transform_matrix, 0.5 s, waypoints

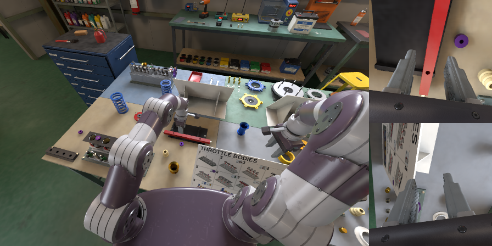R 289 -367 1073, 0 1 -100, 99 12 0, 38. L 548 15 862, 0 1 -100, -96 26 0, 43. Base. Head 0 52. Camera 18 -2 1604, 61 0 -79, 0 -100 0
right matrix: -0.121 0.993 0.000 0.289 0.993 0.121 0.007 -0.367 0.007 0.000 -1.000 1.073; gripper: 0.038
left matrix: -0.263 -0.965 -0.002 0.548 -0.965 0.263 0.008 0.015 -0.007 0.004 -1.000 0.862; gripper: 0.043
base: 0.000 0.000 0.000
head: -0.001 0.908

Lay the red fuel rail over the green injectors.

right matrix: -0.121 0.993 0.000 0.289 0.993 0.121 0.006 -0.367 0.005 0.000 -1.000 1.073
left matrix: -0.254 -0.967 0.001 0.547 -0.967 0.254 0.001 0.033 -0.002 -0.001 -1.000 0.808
head: 0.001 0.908
